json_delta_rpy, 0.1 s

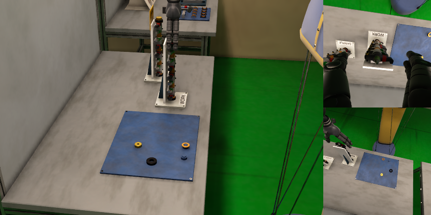R 634 -494 325, 0 0 -100, 7 100 0, 152, tips 0 -93 177, 15 91 178, -15 90 179. Base. Camera 666 1321 1022, 1 -86 -51, -100 -1 0

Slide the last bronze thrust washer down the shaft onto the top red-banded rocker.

{"arm": {"position": {"x": -5.1, "y": 0.9, "z": 1.6}, "grip": 0.94, "thumb": {"thumb_x": 0.0, "thumb_y": 5.7, "thumb_z": 0.0}, "index": {"index_x": 0.0, "index_y": -5.9, "index_z": -0.1}, "middle": {"middle_x": 0.0, "middle_y": -5.7, "middle_z": 0.1}}}
